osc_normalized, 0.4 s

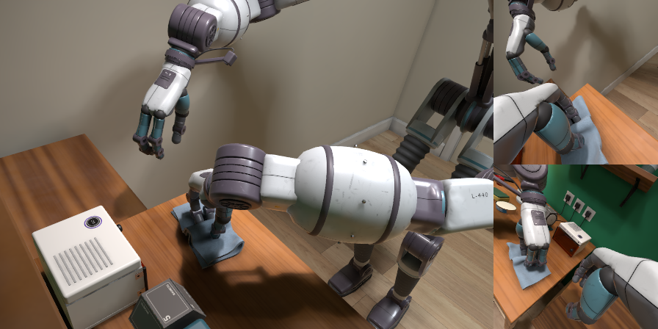R 749 -304 873, 2 2 -100, 94 33 2, 45, tips 21 25 153, 30 91 155, 6 91 154. L 756 -123 785, 0 -2 -100, 15 99 -2, 22, tips 21 -33 154, 30 -75 155, 6 -76 154. Camera 1100 324 1377, -55 -57 -61, -77 63 9

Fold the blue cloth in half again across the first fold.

[0.000, 0.000, 0.000, 0.000, 0.000, 0.000, 0.24, 0.000, 0.000, 0.000, 0.000, 0.000, 0.000, 0.000, 0.000, 0.000, 0.000, 0.000, 0.000, 0.000, 0.000, 0.000, 1.00, -0.004, -0.036, -0.002, 0.000, 0.038, -0.005, 0.000, 0.037, 0.000]
